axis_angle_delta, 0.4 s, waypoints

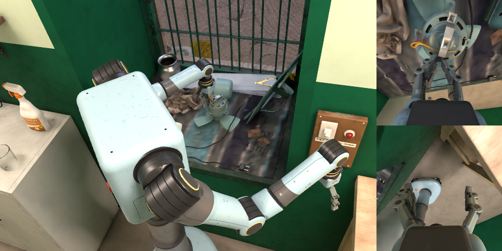R 516 -241 248, 0 0 -100, 0 -100 0, 104. L 439 462 135, 1 0 -100, 46 -89 0, 10. Camera -49 -677 1342, 21 65 -73, 90 -43 -12

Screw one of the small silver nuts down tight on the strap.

right position: 0.0 0.0 0.0
left position: 0.2 -0.3 0.0; rotation: 0.00 0.00 1.00 22.5; gripper: 1.7
